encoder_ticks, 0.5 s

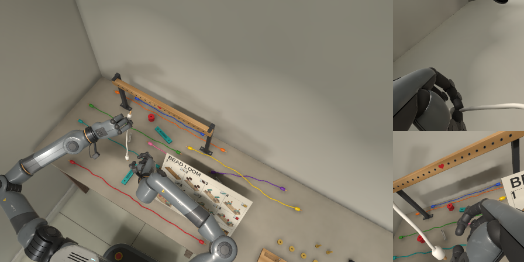R joints 84 51 -65 111 -120 55 -48, 521 127 237, 9 84 -53, 92 -27 -28, 6, tips 17 30 107, 25 62 109, 6 44 75, -13 40 67. L joints 29 80 -12 114 -43 5 91, 598 176 444, 94 -23 -24, 0 71 -71, 0, tips 17 -37 108, 24 -50 109, 6 -45 63, -14 -43 56. Torso joints 549. Base. Camera 184 -246 1465, 43 15 -89, 44 -89 7
3002,2627,1314,3308,678,2676,1499,6,17,30,107,25,62,109,6,44,75,-13,40,67,2376,2958,1909,3340,1556,2102,3078,0,17,-37,108,24,-50,109,6,-45,63,-14,-43,56,549,0,0,2048

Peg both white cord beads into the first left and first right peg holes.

3032,2577,1317,3240,774,2724,1461,6,17,30,107,25,62,109,6,44,74,-13,40,67,2376,2959,1908,3340,1556,2102,3079,0,19,-51,100,23,-37,100,6,-45,63,-13,-42,56,549,0,0,2048
